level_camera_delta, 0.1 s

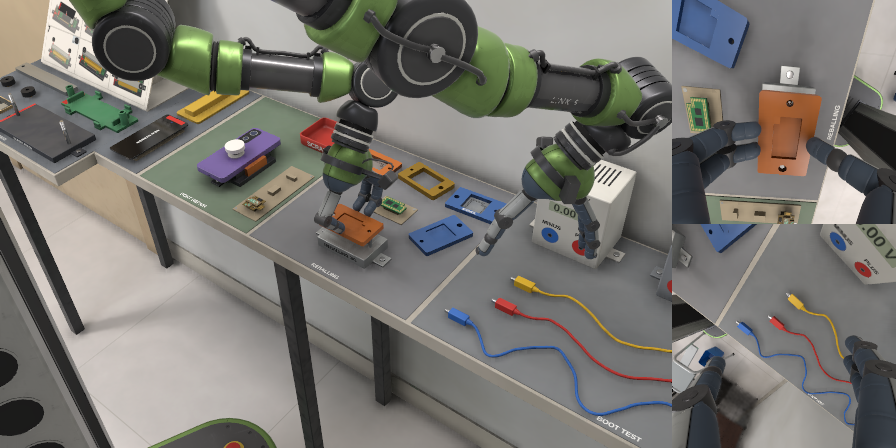R 229 674 727, -13 99 -5, 98 14 11, 126, tips 0 -75 146, 12 74 147, -12 74 147. L -27 755 892, 0 100 0, -64 0 -77, 43, tips 0 30 129, 12 -30 131, -12 -30 131. Base. Camera 807, -4 65 76, 100 7 0

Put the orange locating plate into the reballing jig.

R500500500i500500500 L500508500500500500485t500482491i500515494m500515494 B500500500
